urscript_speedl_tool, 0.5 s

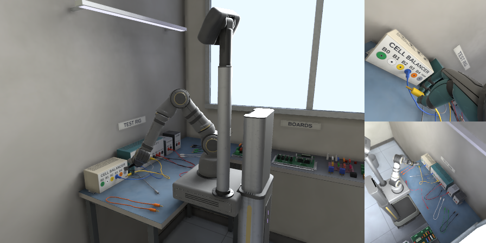R -282 532 1158, -15 95 28, -49 -32 81, 6, tips 9 28 105, 17 46 106, 3 47 105. Base. Camera 625, 0 22 98, 100 2 0

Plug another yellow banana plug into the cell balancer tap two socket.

speedl(in_tool([0.118, -0.044, 0.042, -0.01, -0.29, 0.83]), a=5)
rq_move(255)
set_thumb([0.000, 0.000, 0.000])
set_index([0.000, 0.000, 0.000])
set_middle([0.000, 0.000, 0.000])
set_base([0.000, 0.000, 0.000])
